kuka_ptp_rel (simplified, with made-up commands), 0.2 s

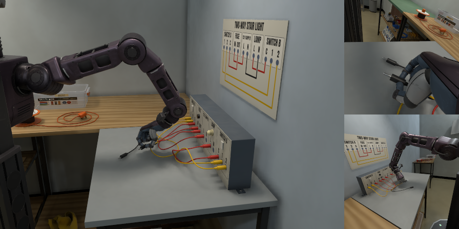R joints -20 116 -57 86 1 70 49, 165 -469 840, -34 16 -92, 43 90 0, 2, tips 15 28 90, 16 47 92, 5 37 53, -9 34 48, -18 34 44. Torso joints 601. Base. Camera -782 -731 1309, 93 15 -32, 16 -99 0

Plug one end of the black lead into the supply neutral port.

PTP_REL {A1 0.26, A2 1.66, A3 0.08, A4 0.37, A5 -1.16, A6 1.07, A7 -0.89}
GRIP(0.0)
SET_ring({ring_x 0.2, ring_y 0.8, ring_z -0.9})
SET_little({little_x -0.3, little_y 0.9, little_z -0.8})
